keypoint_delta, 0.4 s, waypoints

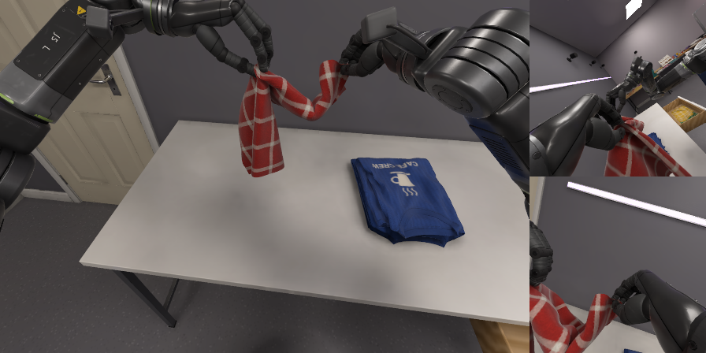R 141 165 429, -33 73 59, 16 -57 80, 0, tips 16 48 121, 21 58 125, 4 56 124, -12 53 122, -28 55 109. L -12 148 395, 64 77 -8, -76 64 10, 1, tips 15 -41 123, 20 -56 125, 4 -57 125, -12 -52 122, -27 -54 109. Base. Head -3 45. Camera 1486, 0 71 71, 100 0 0

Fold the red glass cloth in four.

R468469497560504517553500515t501507498i500492497m500498499r500500500l500500500 L500500500504497500497503500t501487495i500508497m500505498r500500500l500500500
